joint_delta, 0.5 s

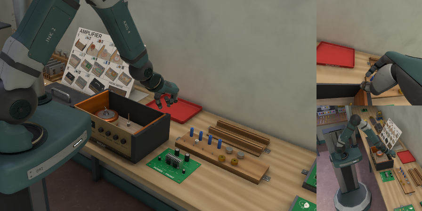R joints -71 28 124 -15 24, 208 516 153, -18 22 -96, 62 79 7, 8, tips 15 30 124, 15 64 126, 6 44 74. Torso joints 649. Base. Camera 669 -433 722, -40 78 -48, 88 48 5

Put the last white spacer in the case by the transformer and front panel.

R597601348619477499t500500500i500499500m500499499 B500500500
